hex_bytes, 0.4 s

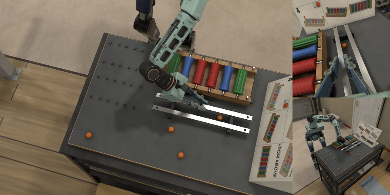R 138 1415 523, 70 69 -21, -28 -1 -96, 17. Camera 1485, -5 93 37, 100 6 0

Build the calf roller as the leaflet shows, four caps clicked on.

9077B06FA800800800F14
